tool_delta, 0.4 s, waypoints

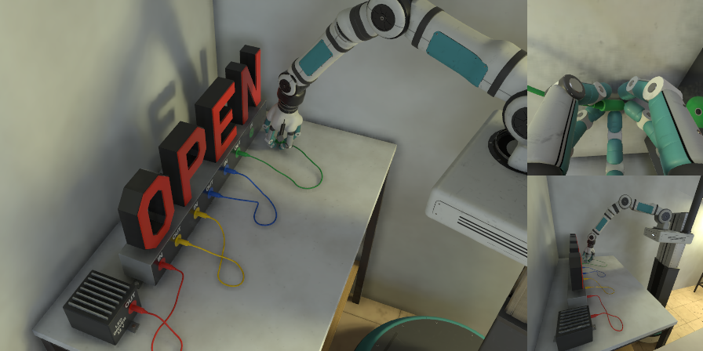R 48 1099 1285, -15 98 14, -43 -19 88, 23, tips 0 -20 146, 18 -6 146, 11 16 146, -11 15 145, -18 -6 146. Base. Camera 1117, 0 70 72, 100 0 0

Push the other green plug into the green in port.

R499500493472510499499t500500500i499500500m499499499r500499500l501500500 B500500500
